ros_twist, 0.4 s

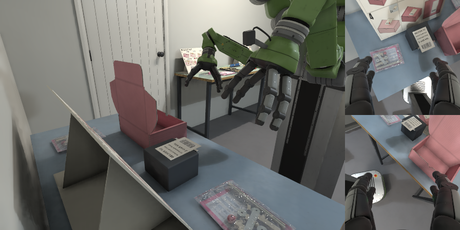R 348 -132 975, 30 56 -77, 95 -25 18, 126, tips 18 -74 147, 18 74 147, -18 74 147, -18 -74 147. L 387 315 1026, 42 -2 -91, 5 -100 5, 126, tips 18 74 147, 18 -74 147, -18 -74 147, -18 74 147. Base. Camera 609 695 1169, -13 -92 -36, -99 15 -2

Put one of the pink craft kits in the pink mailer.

right_twist: {linear: {x: -0.004, y: -0.001, z: 0.001}, angular: {x: 0.00, y: 0.00, z: 0.00}}
right_gripper: {position: 0.126}
right_thumb: {thumb_x: 0.000, thumb_y: 0.000, thumb_z: 0.000}
right_index: {index_x: 0.000, index_y: 0.000, index_z: 0.000}
right_middle: {middle_x: 0.000, middle_y: 0.000, middle_z: 0.000}
right_ring: {ring_x: 0.000, ring_y: 0.000, ring_z: 0.000}
left_twist: {linear: {x: -0.001, y: 0.011, z: -0.013}, angular: {x: -0.01, y: -0.04, z: -0.13}}
left_gripper: {position: 0.126}
left_thumb: {thumb_x: 0.000, thumb_y: 0.000, thumb_z: 0.000}
left_index: {index_x: 0.000, index_y: 0.000, index_z: 0.000}
left_middle: {middle_x: 0.000, middle_y: 0.000, middle_z: 0.000}
left_ring: {ring_x: 0.000, ring_y: 0.000, ring_z: 0.000}
cmd_vel: {linear: {x: 0.001, y: 0.000}, angular: {z: 0.000}}
